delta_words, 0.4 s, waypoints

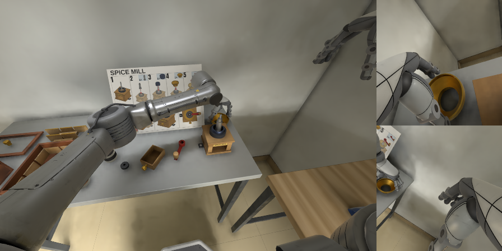R 414 136 388, 0 100 -1, -18 1 98, 104, tips 9 -10 133, 25 112 135, 7 113 135, -11 113 131. L 158 444 539, 0 100 0, -86 0 -51, 104, tips 9 10 133, 26 -112 135, 7 -113 135, -11 -44 71. Base. Camera 489, 0 68 74, 100 0 0

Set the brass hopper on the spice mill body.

R right 0t500500500r500500500 L down 1 close 11t502491501i500507501m500507500r500501500 B500500500
